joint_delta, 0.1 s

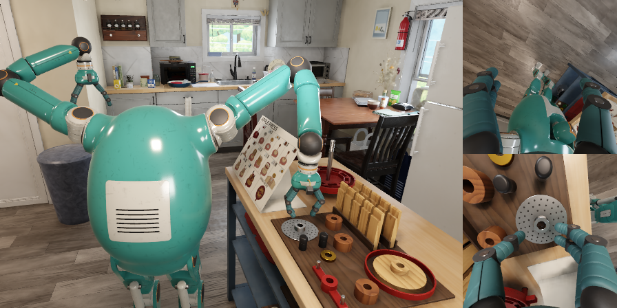R joints 150 83 78 133 78 50 -93, -110 -496 82, 0 0 -100, 6 100 0, 47, tips 0 -32 145, 12 32 147, -12 32 147. L joints 123 99 -73 115 -55 110 0, 323 323 338, 0 0 -100, 64 -77 0, 126, tips 0 75 145, 12 -74 147, -12 -74 147. Torso joints 467. Base. Camera -942 -246 605, 93 -2 -36, -2 -100 1

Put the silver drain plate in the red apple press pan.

R507513515500523482487500t500500500i500500500m500500500 L500500500500500500501500
